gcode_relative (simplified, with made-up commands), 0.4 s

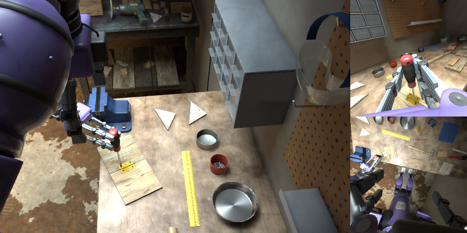R 413 5 623, 0 0 -100, 0 -100 0, 128. L 397 319 177, 83 -52 -17, -53 -85 4, 31. Camera 526 -418 1042, 8 68 -73, 99 -11 0

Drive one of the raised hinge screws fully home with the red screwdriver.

T2 G91 G1 X7.3 Y4.8 Z-0.2 A0.1 B-0.2 C-32.8 S0.4
